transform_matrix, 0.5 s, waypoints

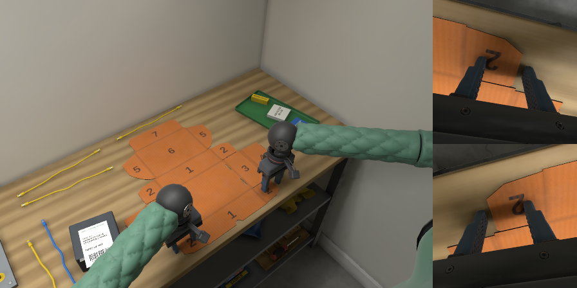R 533 -482 15, 1 6 -100, 15 99 6, 50. L 582 -146 15, -1 -6 -100, 15 99 -6, 50. Base. Camera 184 150 920, 48 -51 -72, -72 -69 1
right matrix: -0.989 0.146 0.007 0.533 0.146 0.987 0.064 -0.482 0.003 0.064 -0.998 0.015; gripper: 0.050
left matrix: -0.989 0.147 -0.013 0.582 0.147 0.987 -0.062 -0.146 0.003 -0.063 -0.998 0.015; gripper: 0.050
base: 0.000 0.000 0.000

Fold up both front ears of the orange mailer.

right matrix: -0.989 0.146 0.007 0.533 0.146 0.987 0.064 -0.481 0.002 0.064 -0.998 0.015
left matrix: -0.989 0.147 -0.011 0.580 0.148 0.987 -0.063 -0.163 0.002 -0.064 -0.998 0.015
